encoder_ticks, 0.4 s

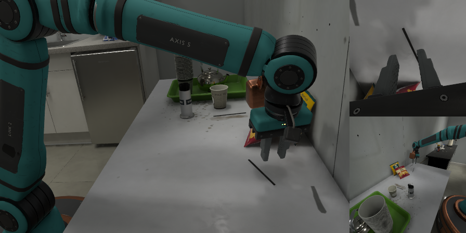R joints -9 17 92 15 77 -118, 774 174 84, -15 24 -96, -84 -54 0, 28. Camera 857 -414 431, -44 81 -38, 89 44 -11
1943,2245,3098,2222,2924,707,28

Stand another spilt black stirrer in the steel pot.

1960,2276,3069,2240,2978,596,28
